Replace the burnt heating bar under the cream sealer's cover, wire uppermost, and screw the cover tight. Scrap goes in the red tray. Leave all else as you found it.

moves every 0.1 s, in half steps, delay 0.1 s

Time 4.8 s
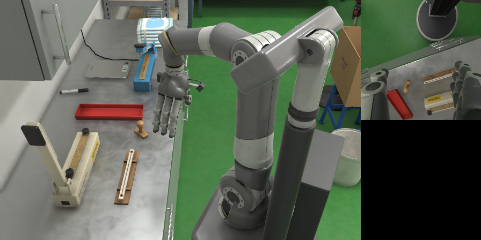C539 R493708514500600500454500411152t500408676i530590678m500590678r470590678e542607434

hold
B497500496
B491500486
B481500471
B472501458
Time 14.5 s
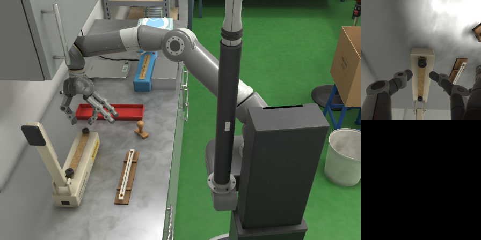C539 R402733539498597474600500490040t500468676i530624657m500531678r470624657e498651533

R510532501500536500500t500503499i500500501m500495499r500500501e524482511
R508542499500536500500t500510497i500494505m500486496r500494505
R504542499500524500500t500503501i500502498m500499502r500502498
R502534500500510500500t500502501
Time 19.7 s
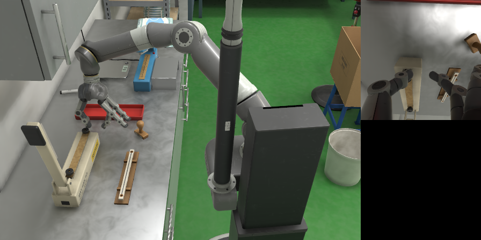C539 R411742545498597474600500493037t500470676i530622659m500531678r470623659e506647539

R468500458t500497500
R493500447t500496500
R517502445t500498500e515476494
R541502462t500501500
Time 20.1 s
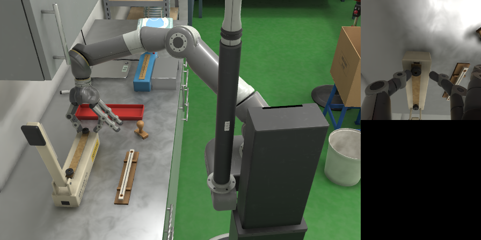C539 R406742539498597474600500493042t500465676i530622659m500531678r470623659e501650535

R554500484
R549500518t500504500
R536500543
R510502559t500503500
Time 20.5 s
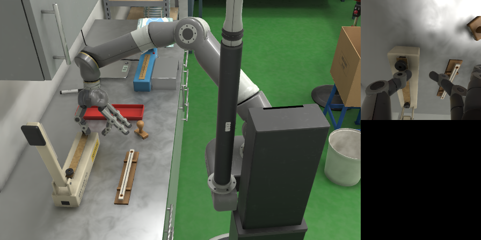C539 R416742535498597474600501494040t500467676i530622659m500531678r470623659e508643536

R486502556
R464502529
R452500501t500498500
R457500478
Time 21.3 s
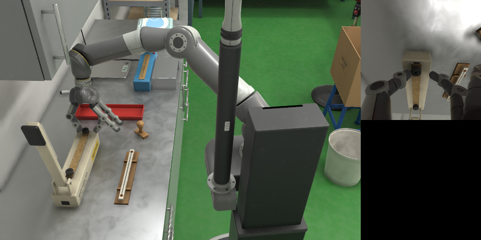C539 R406742537498597474600500493043t500464676i530622659m500531678r470623659e501650535

R555500486t500503500
R551498517
R536500543t500504499
R510502559t500503499
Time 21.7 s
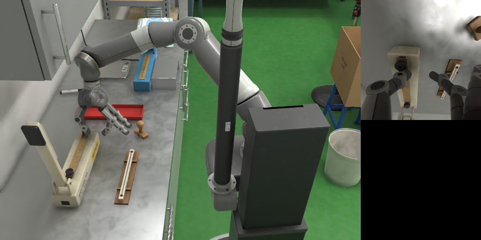C539 R415742534498597474600500494042t500465676i530622659m500531678r470623659e508643536

R486502558t500501500
R464502531
R452500501t500499500
R457500478t500499500
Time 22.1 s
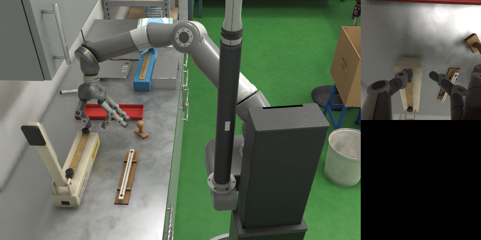C539 R411742545498597474600500493038t500470676i530622659m500531678r470623659e506647539

R470500458t500497500
R493500447t500496501
R517500445
R541500462e534464499
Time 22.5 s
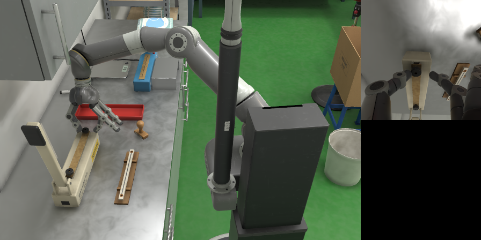C539 R406742537498597474600500493043t500464676i530622659m500531678r470623659e501650536

R556500484t500503500e544462508
R551500517t500504499
R536500543t500504499
R510502559t500503499
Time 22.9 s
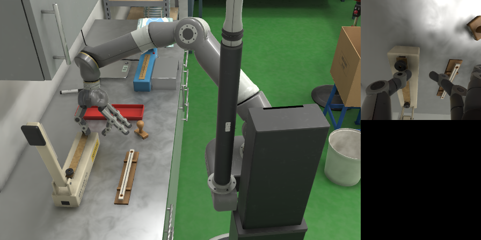C539 R416742535498597474600501494041t500467676i530622659m500531678r470623659e508643536

R486502558t500501500
R464502531t500499501
R452500503
R457500478t500498500
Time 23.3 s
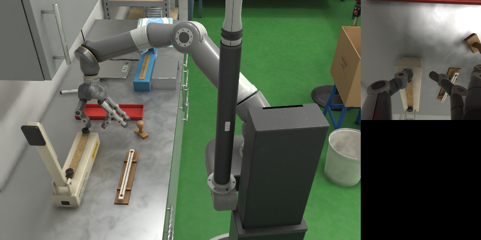C539 R413742545498596474600500494038t500469675i530622659m500531678r470623659e506648539

R470500458
R493500447t500496501
R517500445
R541500462e532462500
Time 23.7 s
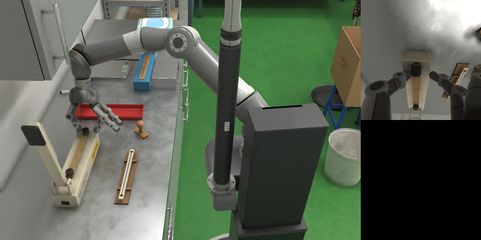C539 R406742537498597474600500493043t500464676i530622659m500531678r470623659e501650536

R556500484t500503500
R551500517t500504499
R536500543t500505499
R510500559t500504499
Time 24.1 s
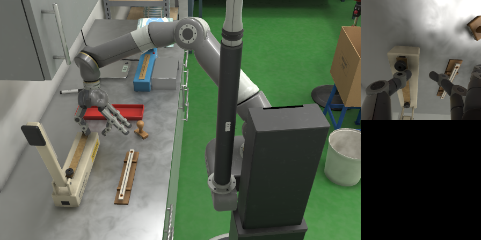C539 R415742534498597474600500494042t500465676i530622659m500531678r470623659e508643536

R486502558
R464502531
R454500502t500498500
R459500477
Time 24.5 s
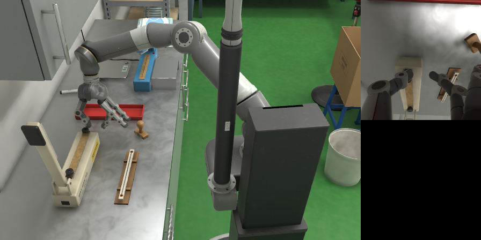C539 R413742545498596474600500494038t500470675i530622659m500531678r470623659e506648539

R469500462t500496501
R483500466t500496501
R495502480t500498501
hold
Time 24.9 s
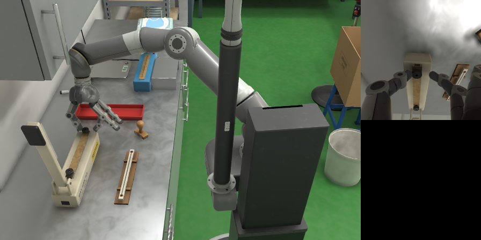C539 R405742540498597474600500493041t500466676i530622659m500531678r470623659e500651536

hold
R513500478
R525500460t500501500e522472499
R542500466t500503500
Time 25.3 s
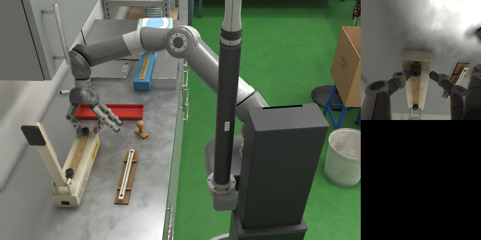C539 R406742536498597474600500493044t500463677i530622659m500531678r470623659e501650535

R553498487t500505499
R549498519t500505499
R534500544t500505499
R508502557
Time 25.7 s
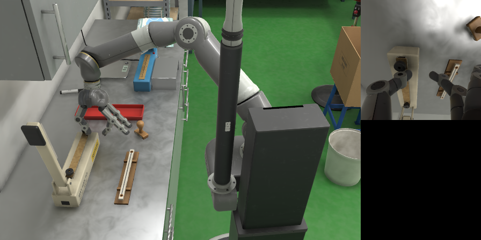C539 R416742535498597474600501494039t500468676i530622659m500531678r470623659e508643536

R486502556t500501500
R464500531t500499500
R452500503
R457500478t500498500
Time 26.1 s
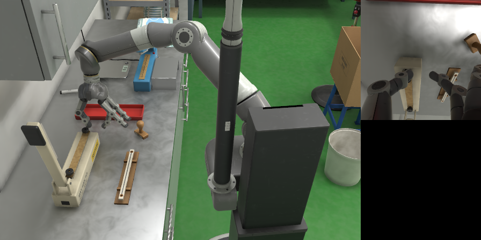C539 R413742545498596474600500494038t500470675i530623659m500531678r470623659e506647539

R468500458t500496501
R492500445t500496501
R516502443e515474492
R541500460e532464500
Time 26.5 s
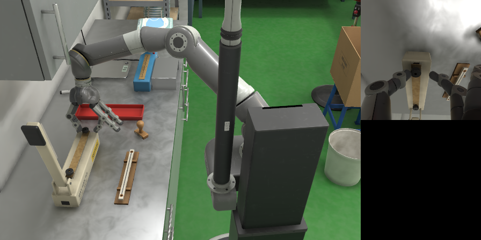C539 R406742539498597474600500493043t500464676i530623659m500531678r470623659e501650536

R555498486t500504500
R551500519
R536500543t500505499
R510502559
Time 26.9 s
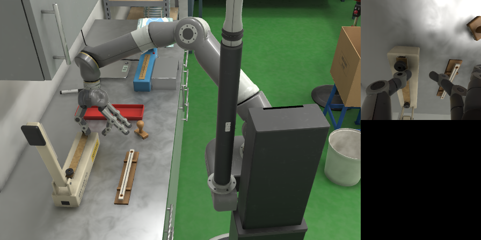C539 R416742535498597474600501494041t500467676i530623659m500531678r470623659e508643536

R486502558t500501500
R464502529t500499500
R452500501
R457500478
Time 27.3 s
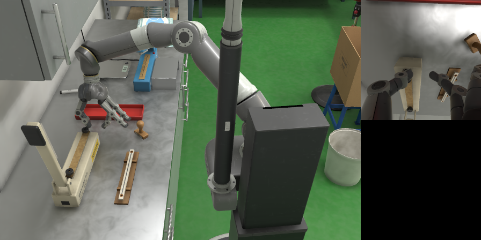C539 R411742545498596474600500494039t500469676i530623659m500531678r470623659e506647539

R470500462t500498500
R495500448
R519498447t500501500e517472494
R542498466
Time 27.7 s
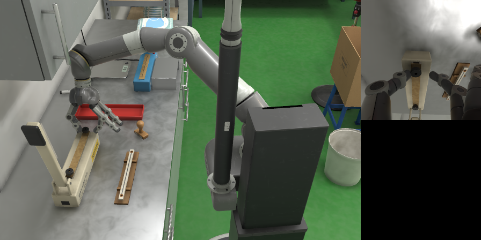C539 R406742536498597474600500493043t500464676i530623659m500531678r470623659e501650535

R553498489t500503500
R549498518t500503500
R536500543
R510502559t500501500
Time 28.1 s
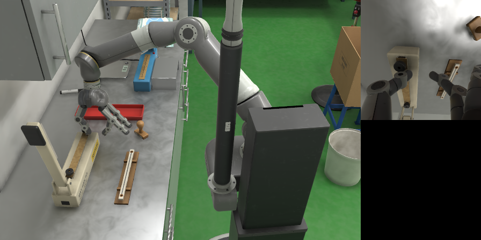C539 R416742535498597474600500494039t500468676i530623659m500531678r470623659e508643536

R485502555
R463500527t500499500
R452500501
R457500478
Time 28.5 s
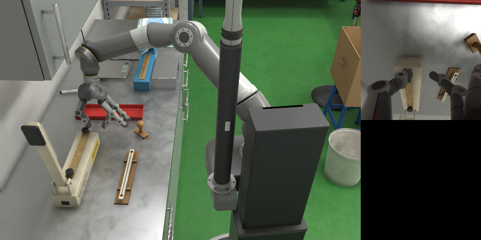C539 R411742545498597474600500493039t500468676i530623659m500531678r470623658e506647539

R469500464504500499500
R478502469516500500500t500499500
R480504485528500500500i500502498m500496500r500502498
R487500496524500499500m500489500
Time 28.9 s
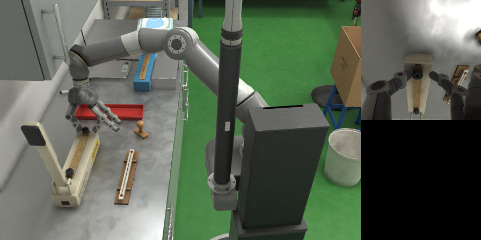C539 R404743539499598482600500493041t500467676i530623659m500531678r470623658e499650534

R496500499514500500500t500504499i500501499m500496499r500501499e498492486
Rt500504500i500503497m500498500r500502498
R502498500502500500500t500511500i500503497m500496500
Rt500501499i500503498m500495499r500502498
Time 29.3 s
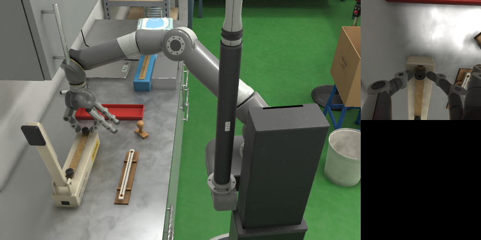C539 R403743539499600491600500493033t500469676i530622660m500524677r470622659e498649530

Rt500502500i500503497m500498500
Rt500505500m500498500r500503497
Rt500504499i500501499m500497499r500502498
R502498500t500507498i500494505m500491497r500499500
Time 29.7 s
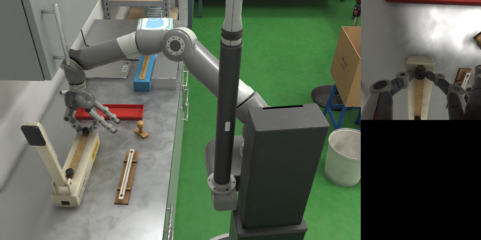C539 R403743539500600491600500493024t500474676i530624658m500521678r470621660e498649529

R502494500t500507498i500493506m500488496r500495504
R500486500t500507498i500492506r500493506
R500480500t500508498i500492506r500494505
R502480500i500492506r500495503
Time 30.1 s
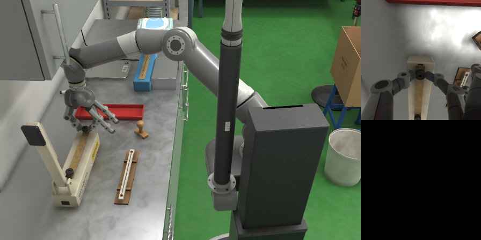C539 R403741539499600491600500493020t500476675i530617663m500519677r470613666e498648529

R502480500i500492505r500496503
Ri500492505m500489496
R500496500i500492505r500501499
Ri500492505
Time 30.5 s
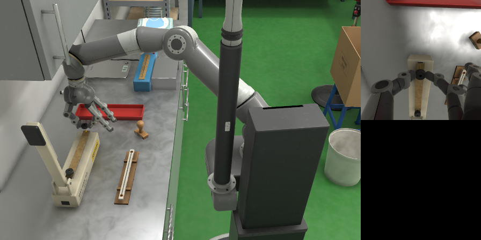C539 R403738539499600491600500493020t500476675i530607670m500520677r470608670e499647528

Ri500492505
R502498502500502500500i500493503r500497502
R510492515500514500500r500495503
R523490533500530500500
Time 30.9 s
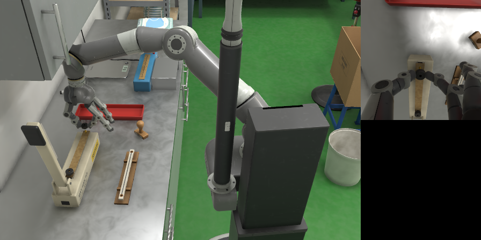C539 R403738539499600491600500493020t500476675i530599675m500520677r470607670e499647528

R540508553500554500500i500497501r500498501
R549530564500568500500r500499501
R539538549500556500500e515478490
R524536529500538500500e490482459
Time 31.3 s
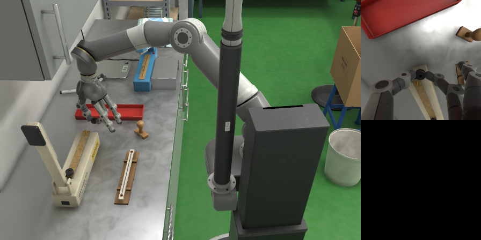C539 R412741551496600492588500452020t500476675i530595676m500520677r470604673e505642531

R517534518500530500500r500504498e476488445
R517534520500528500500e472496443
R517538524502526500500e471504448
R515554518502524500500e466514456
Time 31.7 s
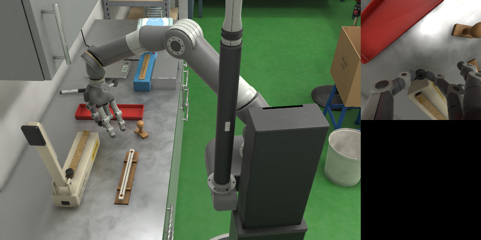C539 R415748555494600492576499435020t500476675i530595676m500520677r470605672e501640520

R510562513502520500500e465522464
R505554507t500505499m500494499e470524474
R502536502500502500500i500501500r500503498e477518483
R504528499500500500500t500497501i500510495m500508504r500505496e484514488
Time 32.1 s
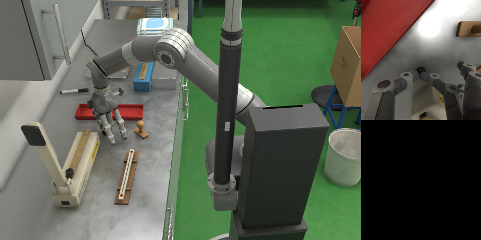C539 R417759558493600494566500425000t500483673i530595676m500506671r470606672e494644513

R502530500t500489502i500520489m500520507r500514490e487514492
R500530502t500485502i500523486m500526508r500512491
Rt500485502i500519487m500529510r500512491
R504526499t500491501i500513490m500533512
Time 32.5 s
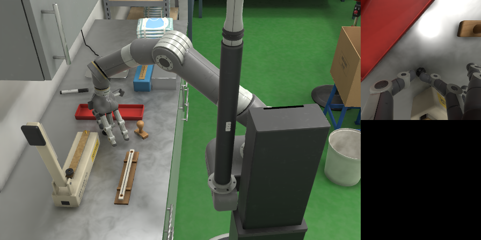C539 R417760559492600495566501425011t500473675i530615665m500508668r470614666e492645510

Rm500535512
Rt500499500m500537512r500505496
Rm500537512r500505496
Ri500501499m500506502r500505496
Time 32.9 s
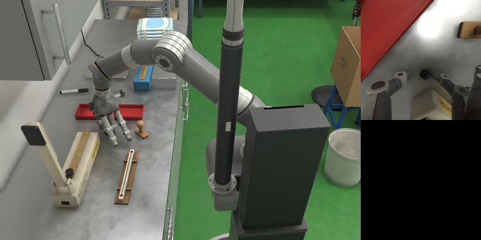C539 R418763558493600494566500425050t500467676i530624658m500541679r470618663e492645511

R501500496m500493500r500505495
R501492496m500488499
R500478498m500487498r500504496e502490488
R502452498m500492498e504484473
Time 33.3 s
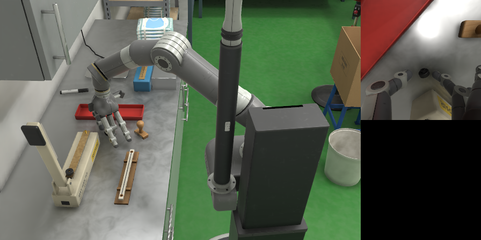C539 R418762558494600494566500425046t500467676i530625657m500536680r470620661e491646511

R501428494500498500500r500505496e507478465
R499414480498492502500r500505496e520468467
R501410464498486502500
R502418441496478503500r500501499
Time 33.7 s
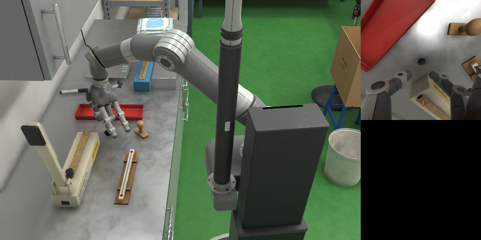C539 R417748556493600493568500427040t500467676i530625657m500531678r470623658e494640504

R498434424496472503500r500501499
R489454409494468503500
R486470401492468503500
R482482399492468503500
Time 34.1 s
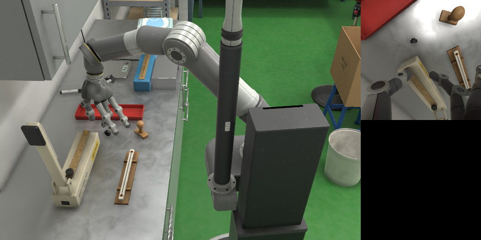C539 R416733537492599488583500444040t500467676i530625657m500531678r470623658e501632498

R478490398494468503500
R474500397494468503500
R470504399492470501500
R468508399492472501500
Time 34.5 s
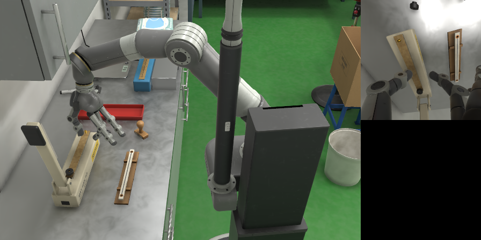C539 R411731515493598482594500466040t500467676i530625657m500531678r470623658e503630493

R466514402492472501500
R465516404494474503500
R464520414494478503500
R473520433494482501500
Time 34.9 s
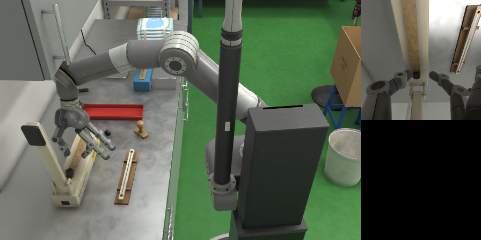C539 R403734493497597477599500486040t500467676i530625657m500531678r470623658e498634489

R482520454496488501500
R491512479
R497504494
R500500500
